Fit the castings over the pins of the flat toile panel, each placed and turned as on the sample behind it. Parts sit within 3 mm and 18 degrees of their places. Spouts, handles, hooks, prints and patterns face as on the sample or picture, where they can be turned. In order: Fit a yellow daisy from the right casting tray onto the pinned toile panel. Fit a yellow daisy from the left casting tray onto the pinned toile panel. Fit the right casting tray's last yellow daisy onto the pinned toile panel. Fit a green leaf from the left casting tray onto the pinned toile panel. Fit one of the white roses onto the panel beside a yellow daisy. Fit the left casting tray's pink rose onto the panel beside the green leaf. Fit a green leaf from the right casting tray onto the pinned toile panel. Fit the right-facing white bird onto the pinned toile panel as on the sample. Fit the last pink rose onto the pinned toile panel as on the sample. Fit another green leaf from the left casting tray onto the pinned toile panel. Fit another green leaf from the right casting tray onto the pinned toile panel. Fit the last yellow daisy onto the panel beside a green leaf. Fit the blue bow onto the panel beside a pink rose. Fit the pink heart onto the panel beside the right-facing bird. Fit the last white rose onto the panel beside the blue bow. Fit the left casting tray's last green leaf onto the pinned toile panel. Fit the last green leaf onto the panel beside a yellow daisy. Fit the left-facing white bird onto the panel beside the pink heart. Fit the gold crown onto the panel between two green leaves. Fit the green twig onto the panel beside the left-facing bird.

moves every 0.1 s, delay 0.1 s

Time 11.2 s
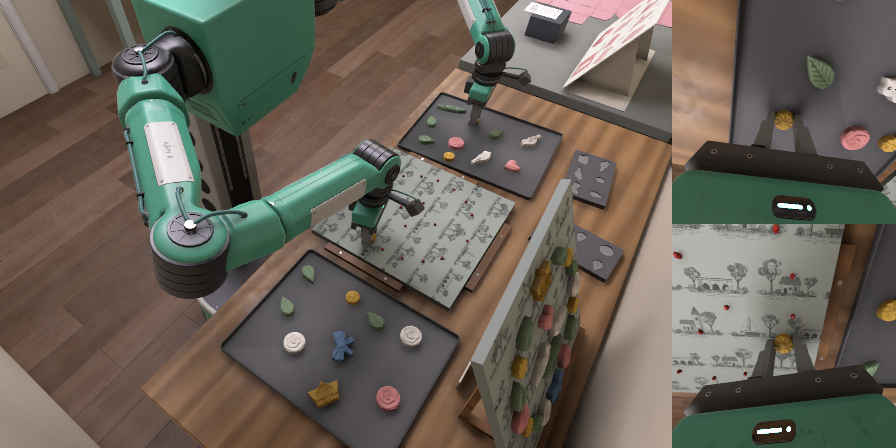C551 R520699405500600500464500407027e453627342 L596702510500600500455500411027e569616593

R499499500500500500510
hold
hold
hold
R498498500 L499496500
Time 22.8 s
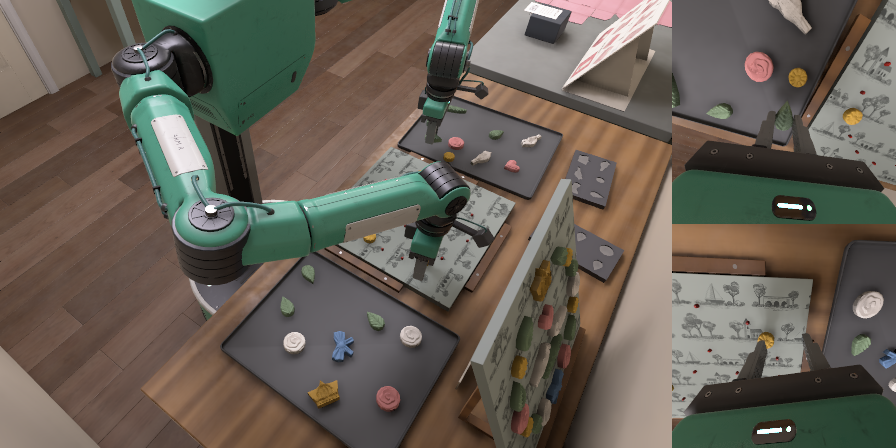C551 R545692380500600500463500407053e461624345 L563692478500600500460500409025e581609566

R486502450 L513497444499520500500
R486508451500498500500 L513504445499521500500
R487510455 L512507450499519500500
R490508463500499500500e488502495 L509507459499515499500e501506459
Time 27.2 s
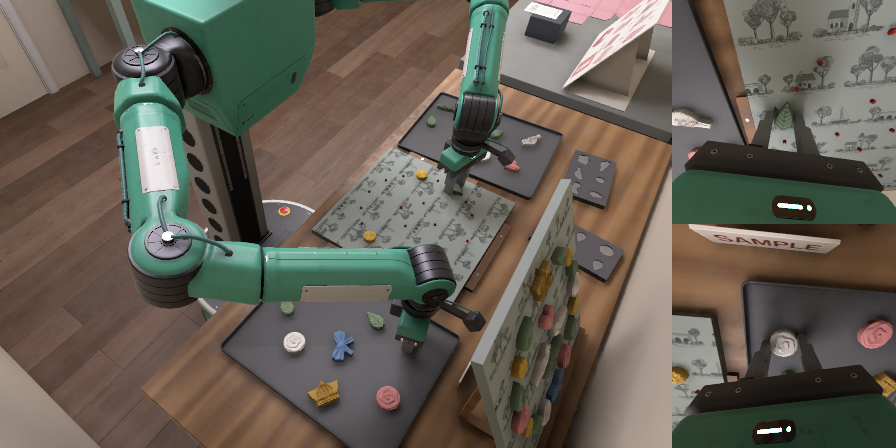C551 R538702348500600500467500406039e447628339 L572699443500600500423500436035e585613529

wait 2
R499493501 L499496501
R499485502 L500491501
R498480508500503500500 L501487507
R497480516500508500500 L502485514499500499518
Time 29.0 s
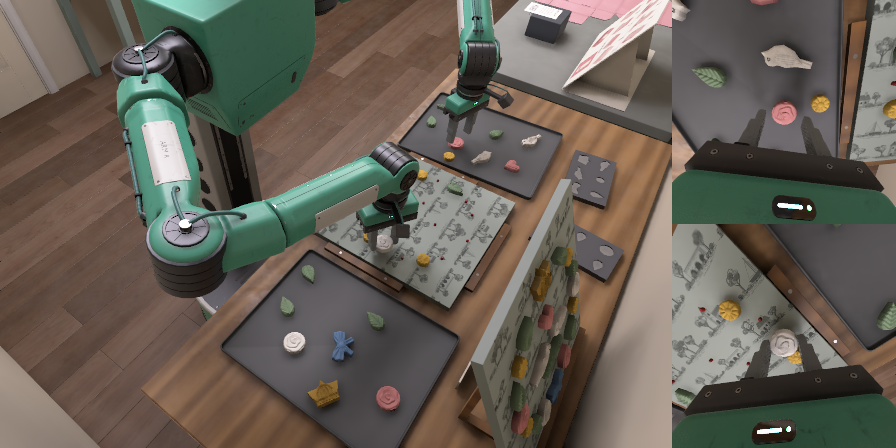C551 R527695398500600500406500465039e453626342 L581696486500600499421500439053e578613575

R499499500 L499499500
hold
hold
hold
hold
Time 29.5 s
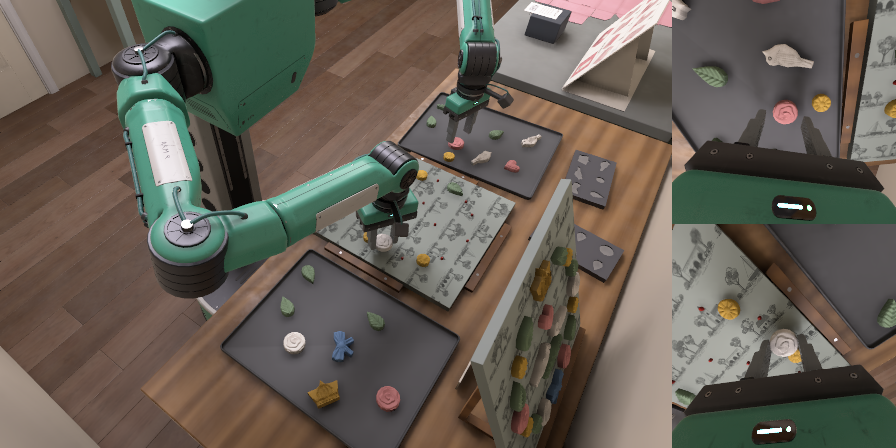C551 R527695398500600500406500465039e453626342 L581696486500600500421500439053e578613575

R499500499 L498498499
hold
hold
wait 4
R499503500500502500500 L499505500500497500500
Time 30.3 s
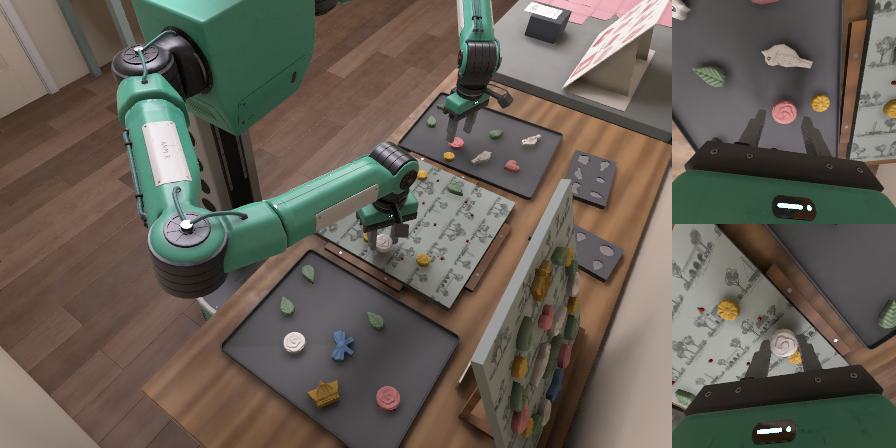C551 R527695398500600500406500465039e453626342 L581695486500600500421500439053e578612575

R498506500500504500500 L498510499500495500500
R499508500 L498512499500496500500
R499506500 L499511500
R499505500e503500501 L499509501e502501494
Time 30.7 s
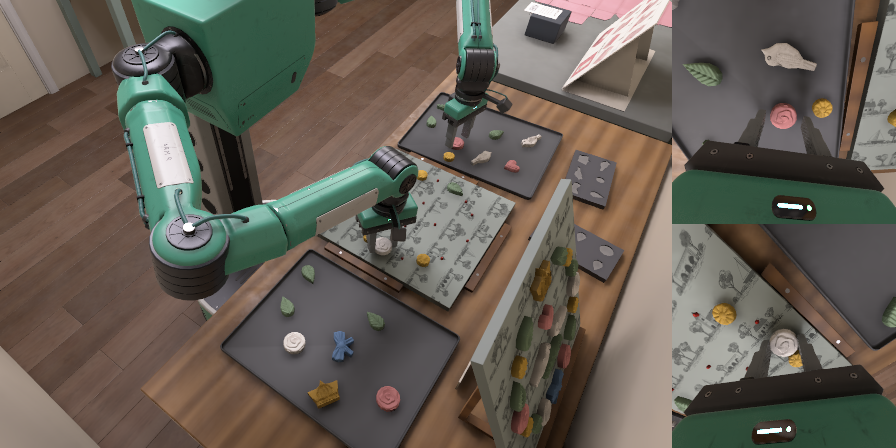C551 R526698398500600500405500468039e453627342 L580700486500600500424500435053e579614574

R499504500 L499506500500500500460
R499503500 L499502500500500500460
R499502500 L499500500500500500460
R499501500 L499500501500500500490
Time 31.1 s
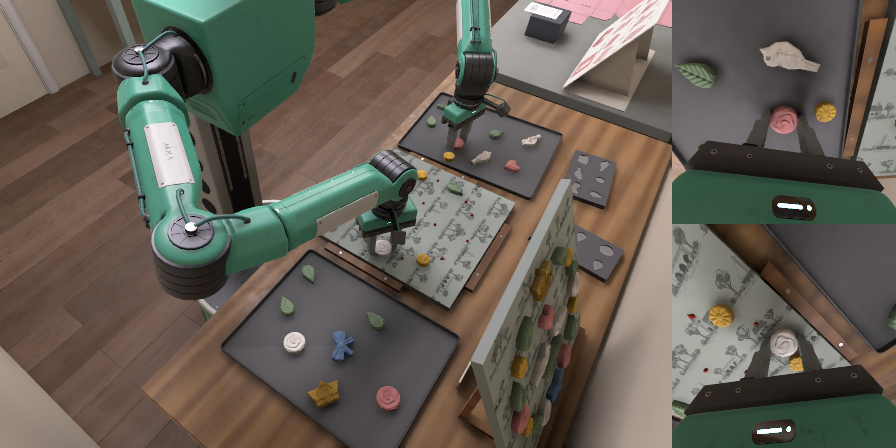C551 R526700398500600500405500468039e454628342 L580702486500600500424500435040e579614573

L499500501500500500490
L499500500500500500490
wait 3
R499501500500500500510
hold
hold
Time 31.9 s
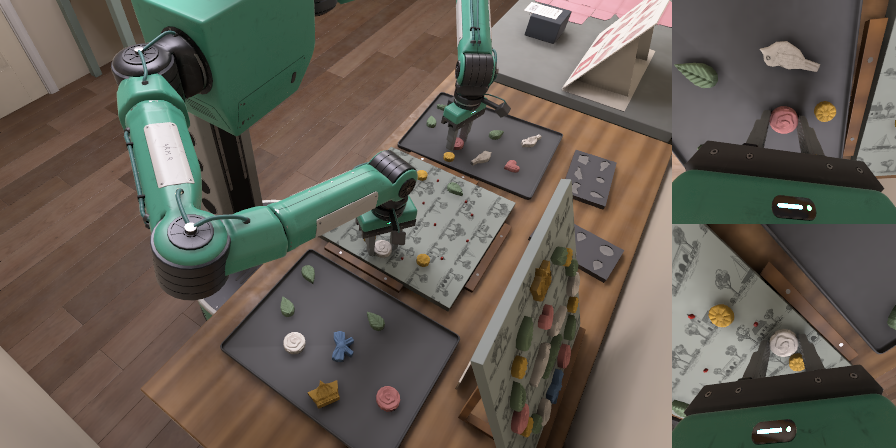C551 R526700398500600500405500468049e454628342 L580702486500600500424500435040e579614573

hold
R499496501 L499496500
R499491501 L499489500
R498486497500499500500 L498482497500499499500
R497483490500497500500 L495479492500498499500
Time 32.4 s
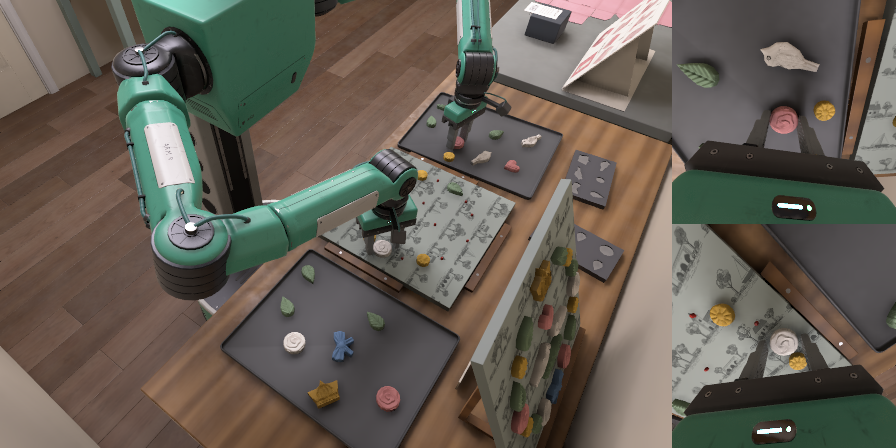C551 R527698398500600500405500468049e454627342 L580700486500600500424500435040e579614573

R496484478500495500489 L490481482500497500500
R495488465500492500500 L485484470500495500500
R493492455500488500500 L481489461501494500500e511492458
R492497449500487500500 L478495457500493500500e510493452
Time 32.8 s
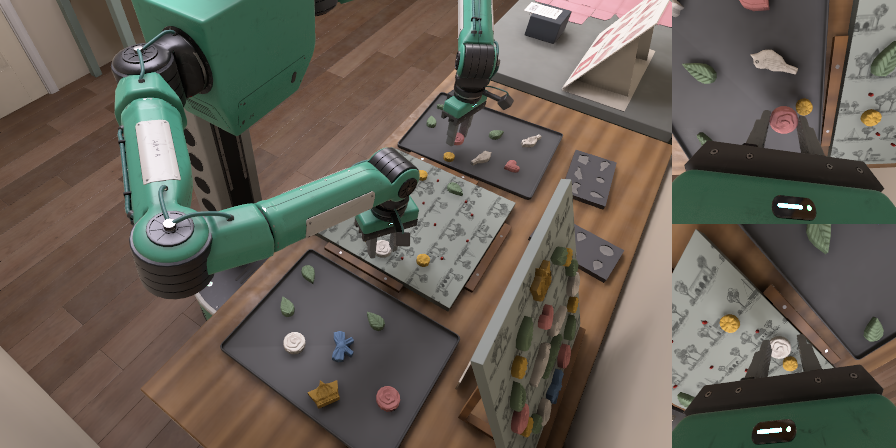C551 R526692389500600500408500461038e447624340 L577693478500600500427500431040e581611567

R492503448500487500500 L478501456499493500500e508497450
R493509450500487500500 L478506457500493500500e506501448
R494510456500488500500 L481507462500494500500e504504455
R495508464500490500500 L484505469499495500500e501503463
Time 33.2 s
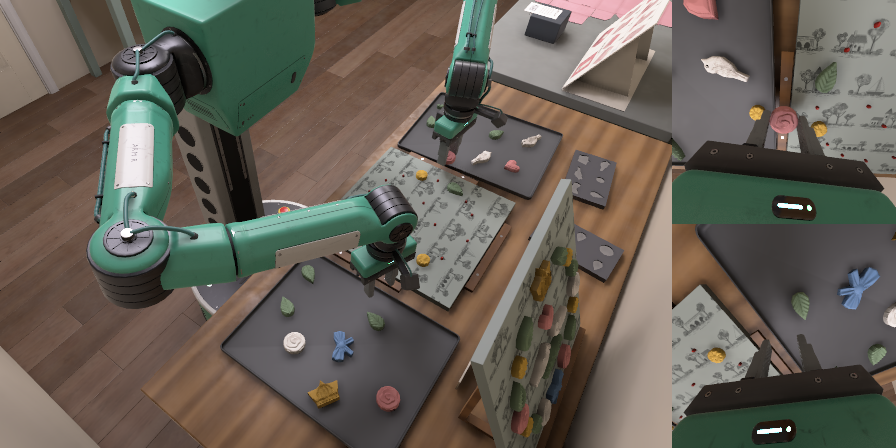C551 R523693367500600500417500444038e436624336 L569693459500600501435501424040e584609546

R497503476499493500500 L489502480499496500500
R498500488 L494500490
R499499496499499500500 L498499497
L499499500
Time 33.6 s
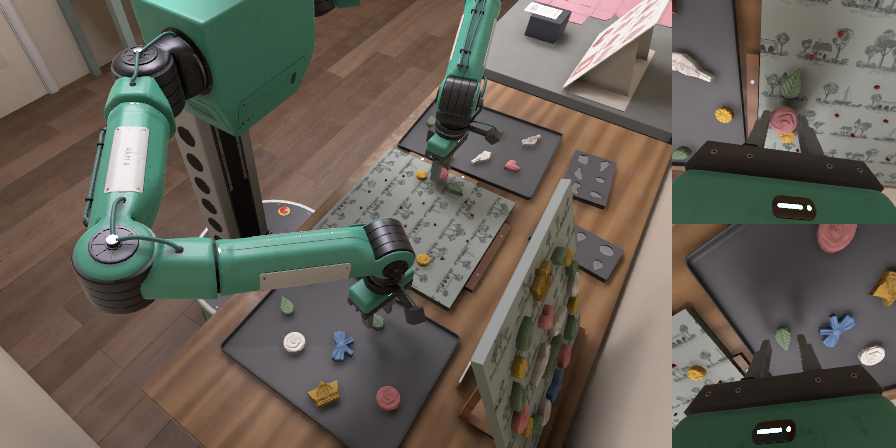C551 R522696355500600500424500435038e432625336 L564695449500600500439501420040e585609534

hold
hold
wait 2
L500500502
R500498502
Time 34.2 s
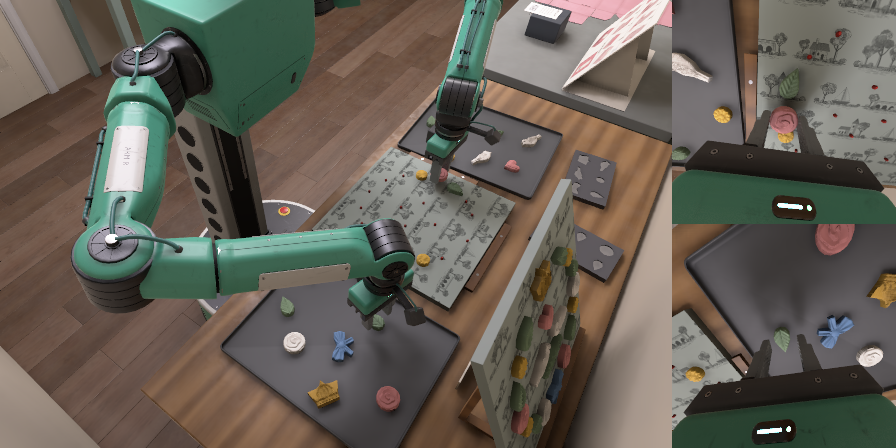C551 R522696355500600500424499435038e432625336 L564694449500600500439500421040e585609534

hold
hold
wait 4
R499505501500499500500 L500502501500498500500
R500510502500498500500 L500506501500497500500
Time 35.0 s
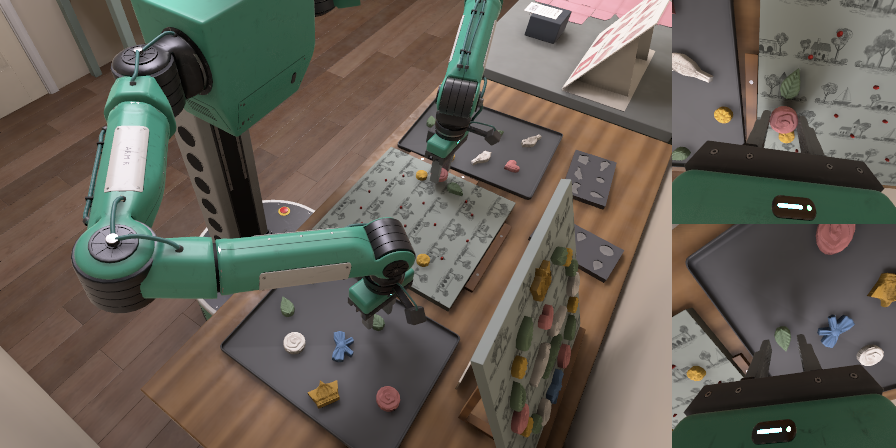C551 R522696355500600500424499435038e432625336 L564695449500600500439500421040e585610534

R500512502 L500508501
R500511501 L500507501
R499508501 L499505501
R499505501500500499462 L499504501
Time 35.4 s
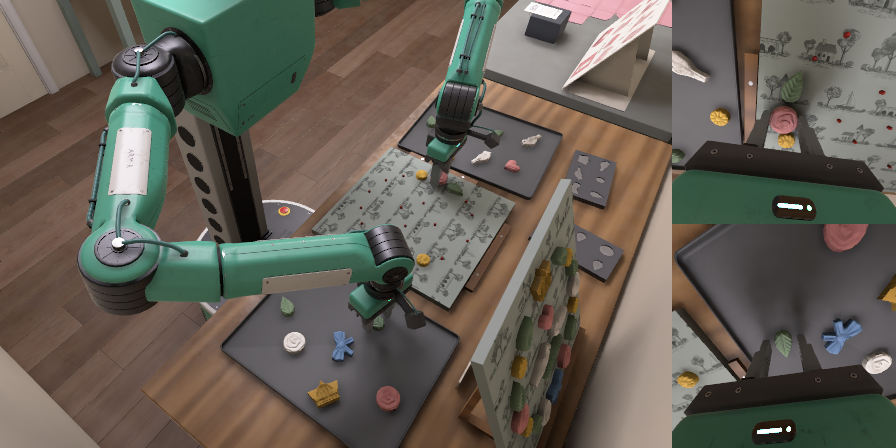C551 R522701356499600500425499434038e433627336 L564698449500600500441500419040e585611534

L500503501
L500502500
hold
hold
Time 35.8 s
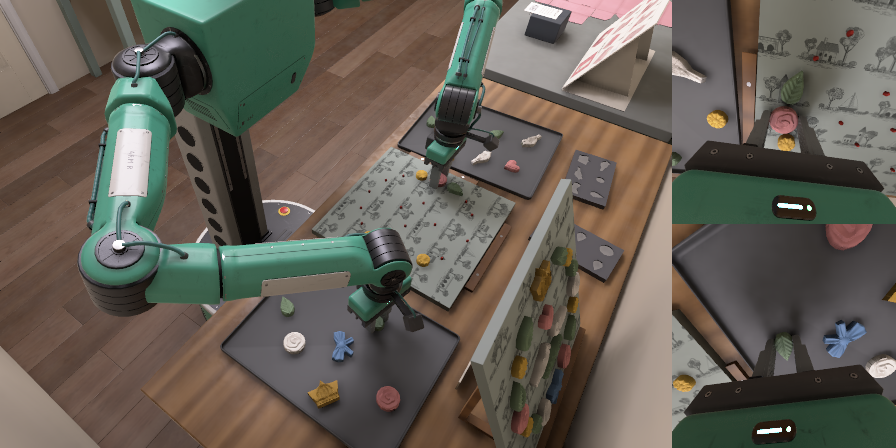C551 R522702356500600500425500434025e433628336 L564699449500600500441500419040e585612533

hold
hold
L499501501500500500510
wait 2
L500499501
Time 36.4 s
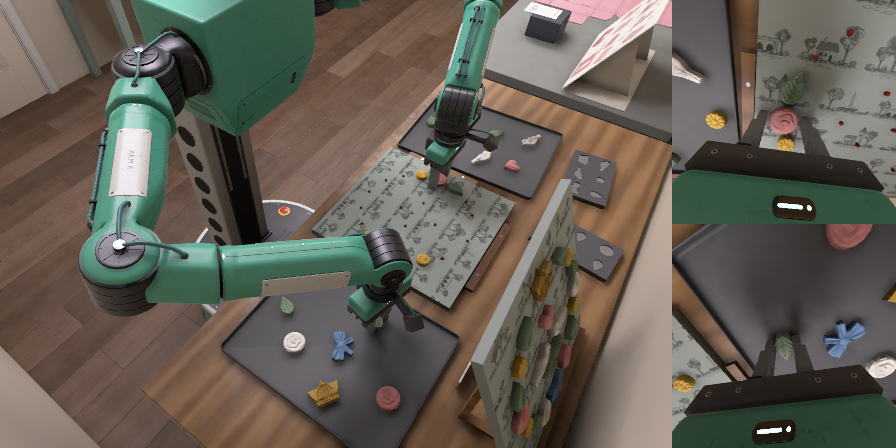C551 R522702356500600500425500434025e433628336 L564700449500600500441500419050e585612533

R499495501 L500496501
R499488501 L500490501
R501482503500503500500 L501485502500498500500
R504480506500507500500 L503484504500496500500
R510481511500515500500e513491502 L508486507500491500487
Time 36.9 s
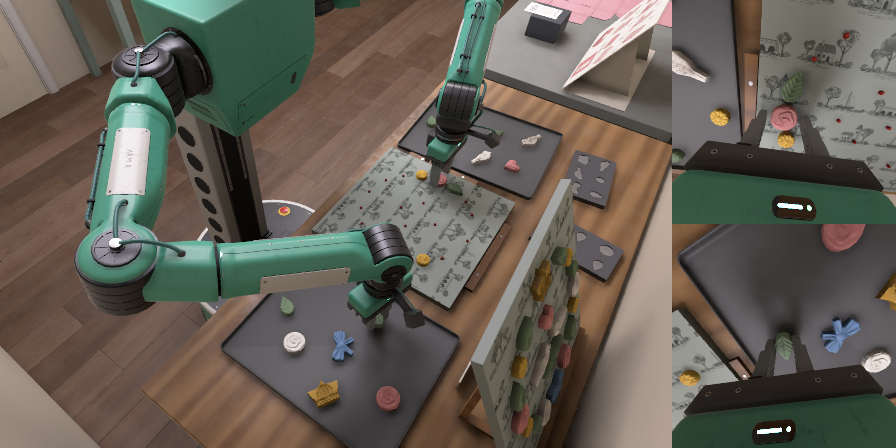C551 R522698356500600500424500435025e432626336 L565696449500600500442500418050e585611534

R516484517500525500500 L513488511500486500500
R521488522500532500500 L518491514500482500500
R523492525500536500500 L520494515500480500500e499495516
R523496525500538500500 L520497516500479500500
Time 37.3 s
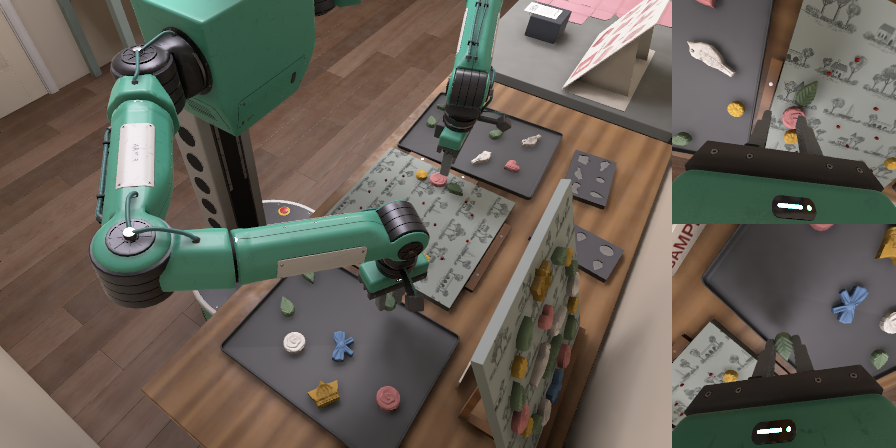C551 R529692362500600500407500464025e440623337 L570691453500600500459500409037e585609540

R523498525500538500500 L520498515500479500500
R523499526500538499500 L520501515500479500500
R523500526500538499500e531501512 L520503516500478499500
R523502525500539499500e531499513 L520505516500478499500
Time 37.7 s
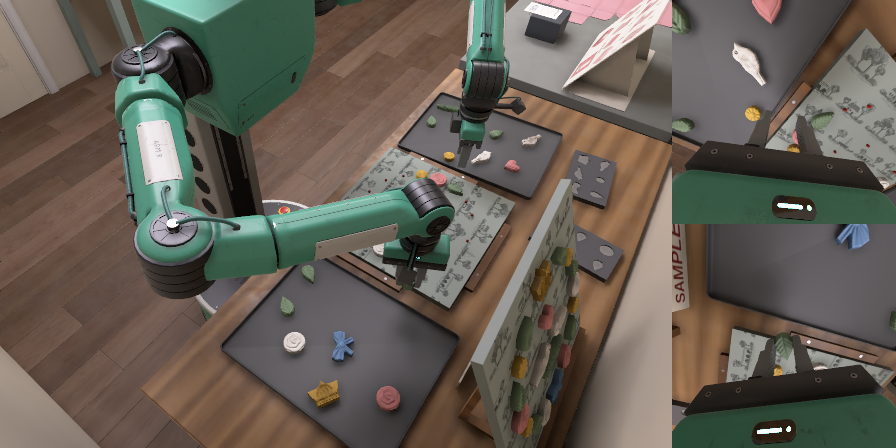C551 R539691373500600500402500519025e452624341 L579691460500600500489500401037e584608548

R523504525500539500500e531503514 L520506515500479500500e499503507
R523506525500538500500 L519506515500480500500e499503512
R522506524500537499500 L519504514500480500500
R519504521500533499500 L517504513500481500500
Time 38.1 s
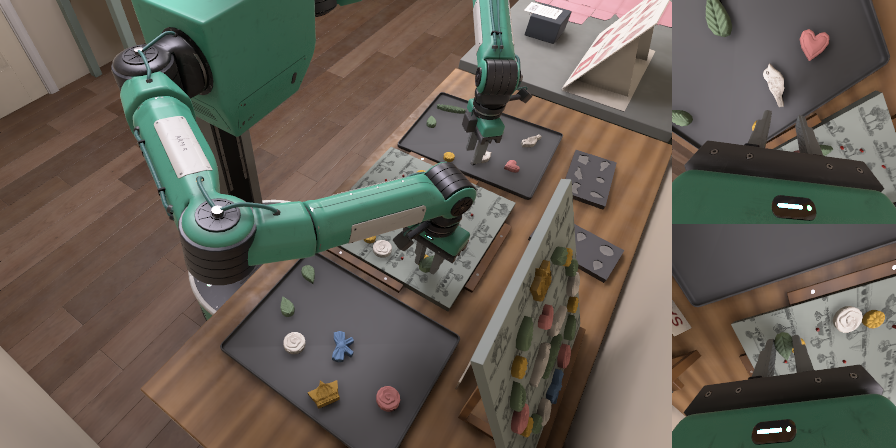C551 R549693384499600500428500570025e464625347 L587694466500600500521500402037e583609554

R515502517500527500500 L513502510500485500500
R510501512500519500500 L508501507500490499500
R505500507500510499500 L504499504500495499500
R502499503500504499500 L501499501500498500500
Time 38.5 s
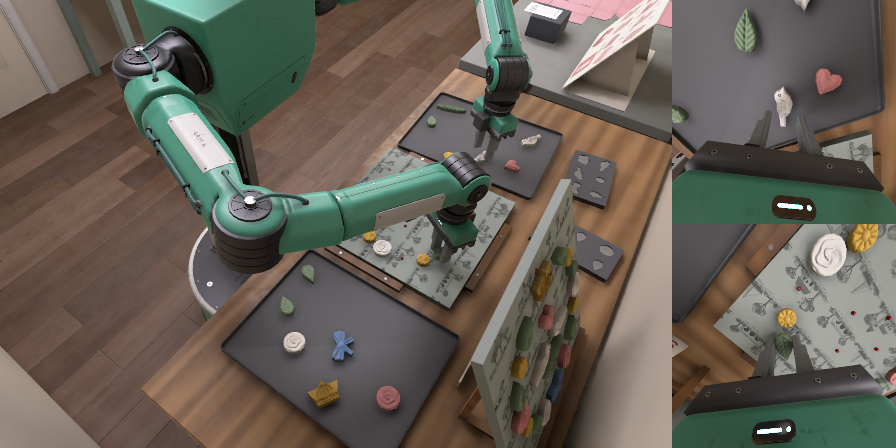C551 R556695392499600500462500592025e473626352 L594695471500600500543500410037e583611558

L499498500500499500500
hold
L499499500
R498499500500501500500
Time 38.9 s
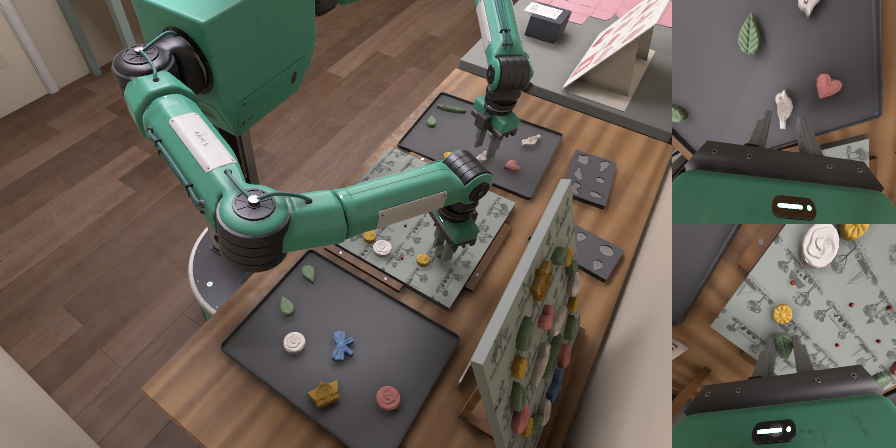C551 R557695392500600500465500594025e473626353 L594695472500600500545500411037e583611559

hold
R499499500500500500500
hold
hold
L498499499
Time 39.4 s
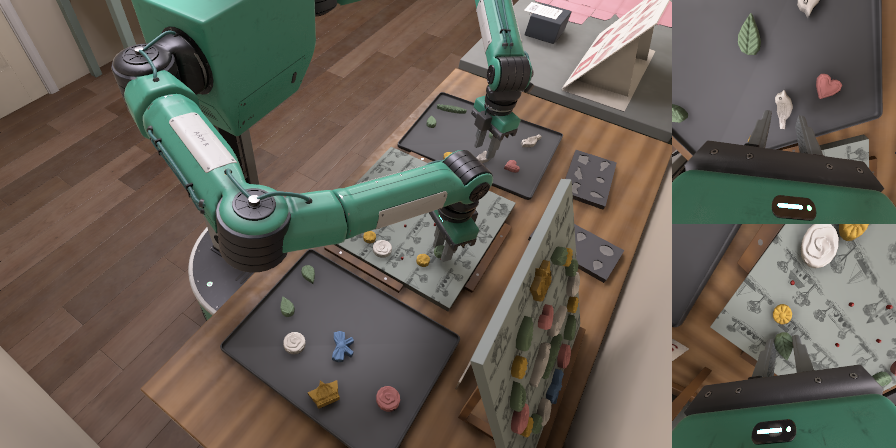C551 R557695392500600500465500594025e473626353 L594695472500600500545500411037e583611559

hold
L498499499
hold
hold
hold
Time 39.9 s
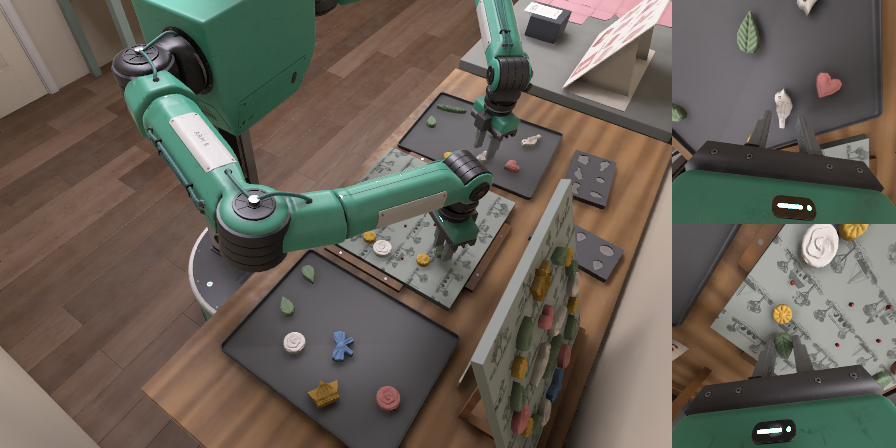C551 R557695392500600500465500594025e473626353 L594695471500600500545500411037e583611558

hold
hold
hold
R498499499
hold
R498499499
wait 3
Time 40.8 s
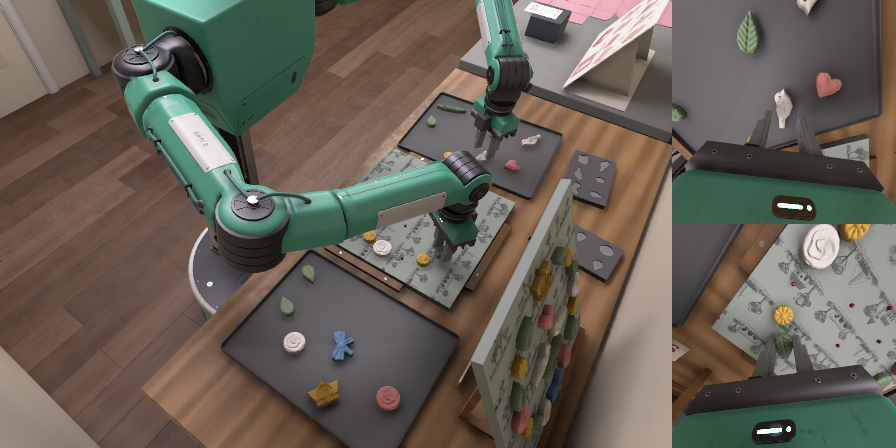C551 R557695392500600500465500594025e473626353 L594695471500600500545500411037e583611558

R500503500 L499504501
R500507499 L500510502
R500509499 L500512502
R499507500 L499511501
R499505501 L499508500
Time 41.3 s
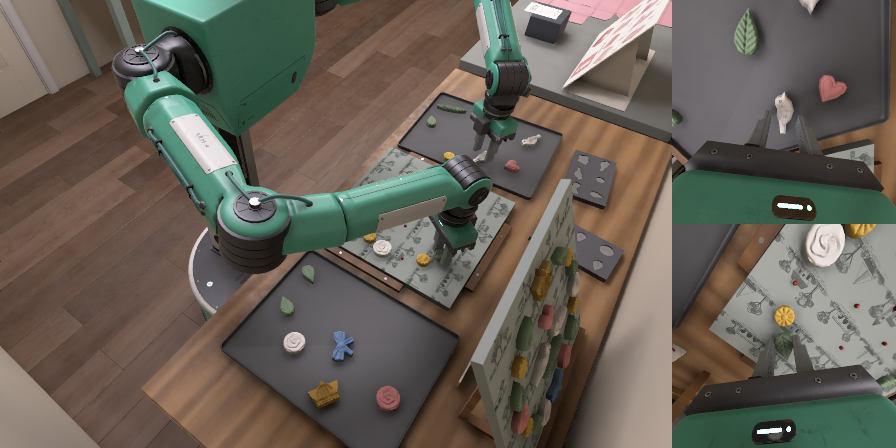C551 R557697392500600500466500594025e473628353 L594699472500600500545500411037e583613558

R499504500 L499506500500500500463
R499504500
hold
R498501500
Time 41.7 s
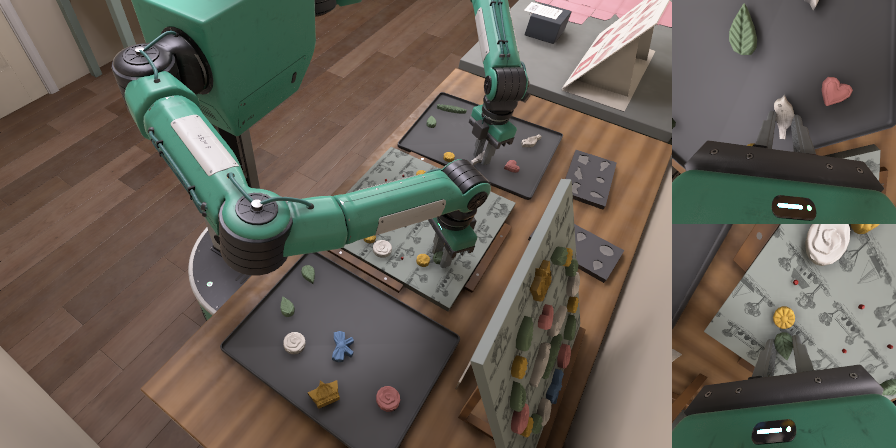C551 R557700392500600500465500594025e474629353 L594702472500600500545500411023e583614558

hold
hold
R499499500
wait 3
R499499500500500500510
hold
hold
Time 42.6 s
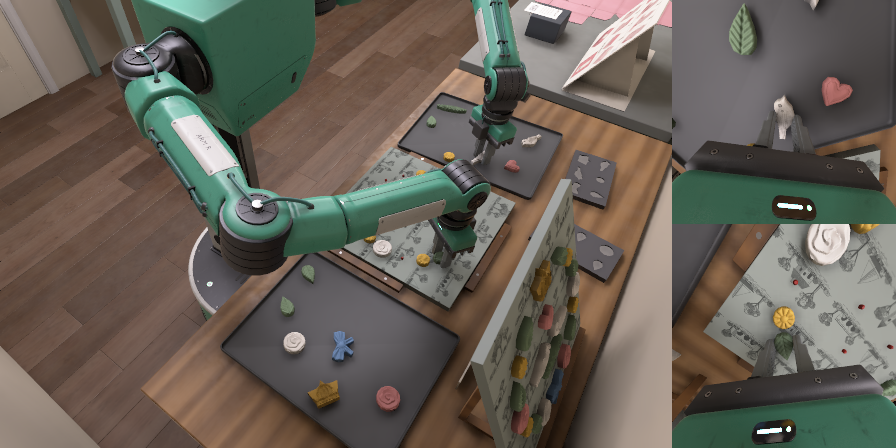C551 R557700392500600500465500594035e474629353 L594702472500600500545500411023e583614558

hold
R499497500 L499497500
R498493500 L499490500
R497488498 L498483499500502500500
R495485494500499500500 L494480497500507500500
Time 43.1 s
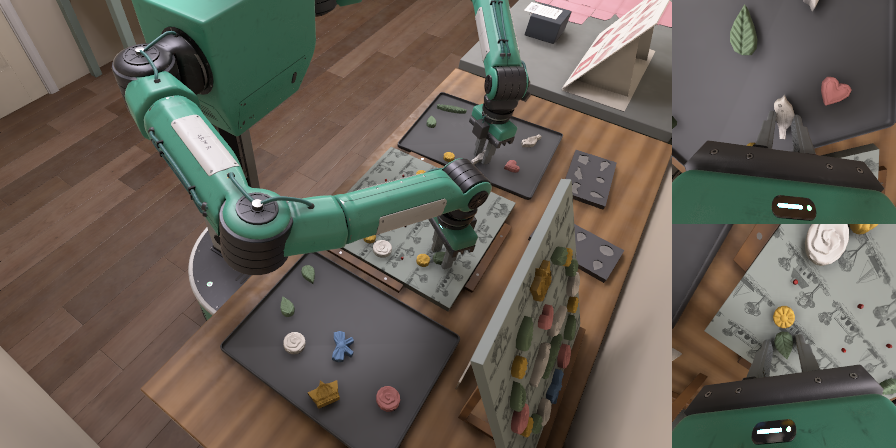C551 R557699392500600500465500594035e473628353 L595700472500600500545500411023e583614558

R493485487500498500518 L490481493500514500500
R489487477500496500500 L485483486500524499500
R484490468500495500500 L481487482500532500500e502492483
R482493463500494500500 L478492480500536500500
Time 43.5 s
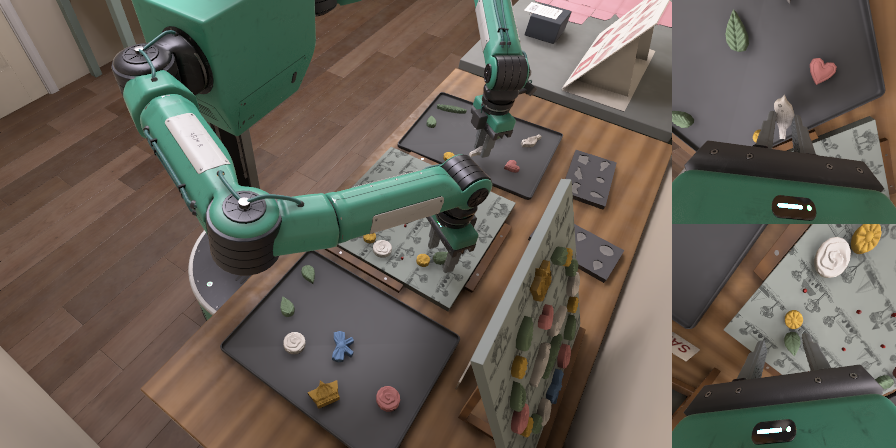C551 R555693386500600500462500593053e469625350 L591693469500600500525500403023e583611557

R482496462500493500500 L476495479500538500500
R482498463500493500500 L476497479500539500500
R481499463500494500500 L477499479500540500500e502499474
R481499462500494500500 L477500479500540500500
